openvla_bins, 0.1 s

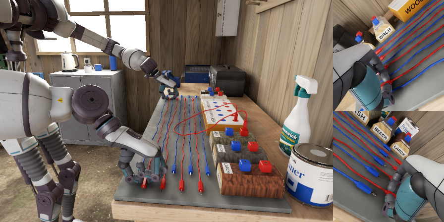R -58 196 534, 5 98 19, 99 -3 -11, 0, tips 24 45 133, 27 72 135, 9 54 86. L 23 -72 1291, 9 89 45, -99 3 13, 0, tips 23 -44 133, 27 -70 135, 9 -54 86. Base. Camera 377, 0 -94 -33

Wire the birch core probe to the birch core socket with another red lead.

128 126 127 128 128 128 0 128 128 128 128 128 128 128 128 128 128 125 128 128 128 128 0 128 128 128 128 128 128 128 128 129 128 128 128
